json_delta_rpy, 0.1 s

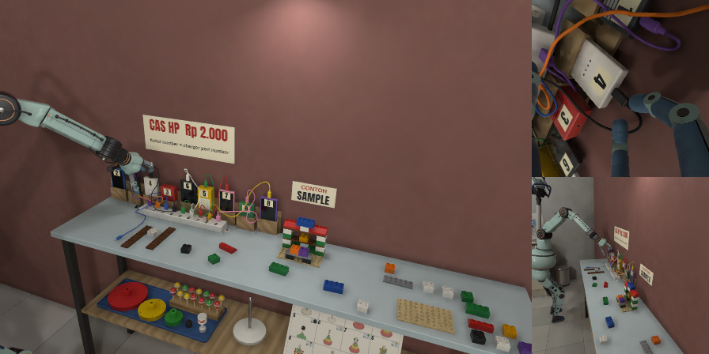R 555 -479 182, 74 -16 -66, 64 -14 75, 71, tips 0 -93 142, 17 10 146, -17 9 146. Base. Camera -873 -1182 829, 91 12 -39, 14 -99 4

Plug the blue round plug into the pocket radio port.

{"arm": {"position": {"x": -0.7, "y": 0.3, "z": 0.2}}}
